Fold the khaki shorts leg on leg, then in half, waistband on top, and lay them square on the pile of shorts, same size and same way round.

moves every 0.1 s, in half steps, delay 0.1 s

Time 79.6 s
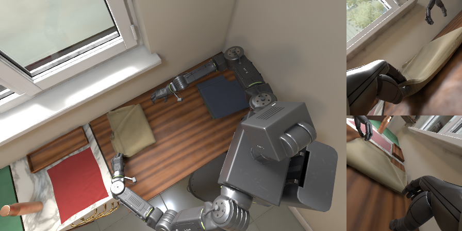C568 R463742373476597496404475485057t512505604i518574605m503574605r490574602l476575592e565685401 L411757293488585551519552417000t513460601i516448606m503451605r489455603l477455592e482720215

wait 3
L502492499
L502486499
L499480498
L499476498e489486493
L499472498
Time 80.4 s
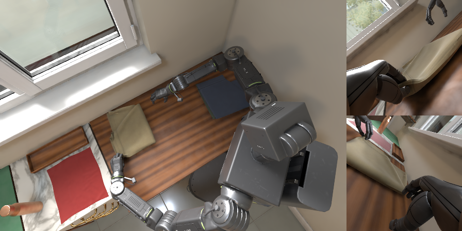C568 R463742373476597496404475485057t512505604i518574605m503574605r490574602l476575592e565685401 L411755293488585551519552417000t513460601i516448606m503451605r489455603l477455592e482720214

L500468496
L497466495
L497464495
L490460492
L487458489
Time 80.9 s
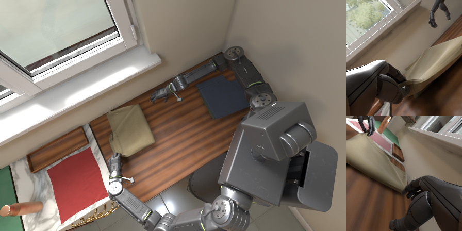C568 R463742372476597496404475485057t512505604i518574605m503574605r490574602l476575592e565685401 L410749292488585551519552417000t513460601i516448606m503451605r489455603l477455592e480717211

L486462488
L485470486
L485486486
L485504486
L487524487
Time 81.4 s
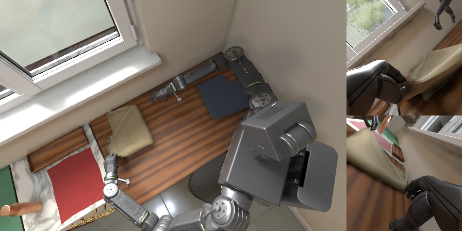C568 R463742372476597496404475485057t512505604i518574605m503574605r490574602l476575592e565685401 L407743290488585551519552417000t513460601i516448606m503451605r489456603l477455592e478714210

L488534488
L492538491
L494538494
L497534495
L499532498
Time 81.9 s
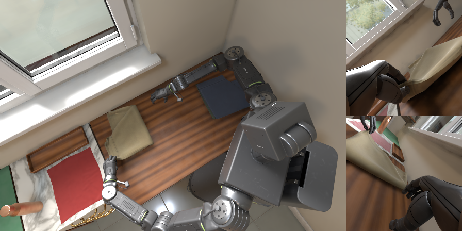C568 R463742372476597496404475485057t512505604i518574605m503574605r490574602l476575592e565685401 L405749288488585551519552417000t513460601i516448606m503451605r489456603l477455592e478715214

L501528497
L501526497
L501524497
L502520499
hold
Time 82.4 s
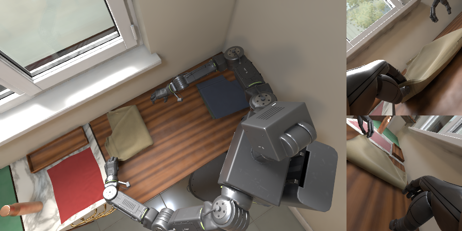C568 R463742372476597496404475485057t512505604i518574605m503574605r490574602l476575592e565685401 L404756288488585551519552417000t513460601i516448606m503451605r489456603l477455592e478717217

L502506499
hold
hold
hold
L502492499
L502484499
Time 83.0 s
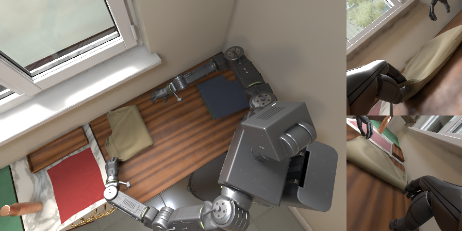C568 R463742372476597496404475485057t512505604i518574605m503574605r490574602l476575592e565685401 L404757288488585551519552417000t513460601i516448606m503451605r489456603l477455592e478717218

L502476499
L502472499
L502468499
L502466499
L499460498
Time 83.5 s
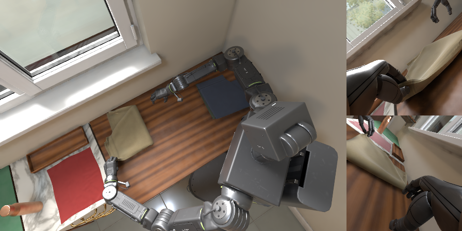C568 R463742372476597496404475485057t512505604i518574605m503574605r490574602l476575592e565685401 L404753288488585551519552417000t513460601i516448606m503451605r489456603l477455592e478716216

L496456498
L491458493
L489466493
L488488491
L488510491
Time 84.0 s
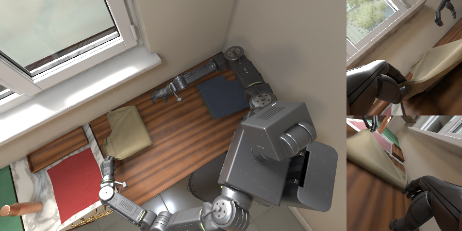C568 R463742372476597496404475485057t512505604i518574605m503574605r490574602l476575592e565685401 L402745287488585551519552417000t513460601i516448606m503451605r489456603l477455592e477714214

L489528493
L491536493
L494538494
L498536497
L498532497
